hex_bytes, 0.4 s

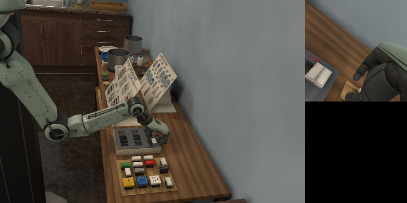R 115 830 1052, 1 100 0, 97 -1 23, 16, tips 20 31 148, 21 81 150, 8 52 90, -13 48 80. Base. Camera 927, 6 49 87, 99 -12 0

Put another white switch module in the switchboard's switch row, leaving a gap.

50E9418E57ED7F27D7E507F88018007FE7FF8018018008048007FC801800800800
